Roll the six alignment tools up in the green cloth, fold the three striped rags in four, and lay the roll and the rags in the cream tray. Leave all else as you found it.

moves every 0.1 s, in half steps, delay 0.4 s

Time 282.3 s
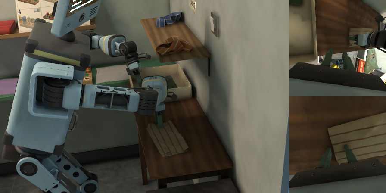C527 R499749658501600496524496403041e486677586 L480718699527585454495454411031e407673776

R500504500500500500496
R500504498500500500492
hold
R500504496502500500496
hold
R500504496504500500497
R501504494506500503500
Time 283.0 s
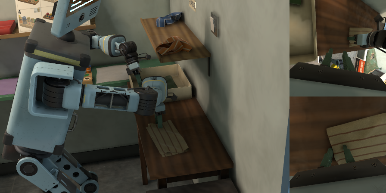C527 R499749657501600496524496403033e486677586 L480718700527585454495454411031e407673776

R501502494510500503496
R501502494514500504500
R501502494517500506495
R503500494521500506500
R503500492523500507493
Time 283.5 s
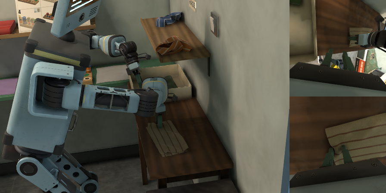C527 R499749656500600500524501403023e486677583 L480718700527585454495454412031e407673776

R503502492523500507500
R501502492521500506496
R501502490519500506500
R501502492520500504495
R501504492518500504500
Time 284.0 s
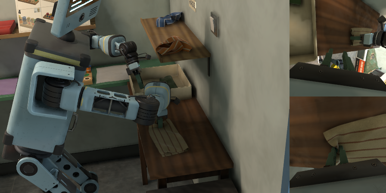C527 R499748655495598520524520405011e486681571 L480718700527585454495454412031e407673776

R501504494514500504500e495506473
R501504494510502503500
R500506496506500503500
hold
hold
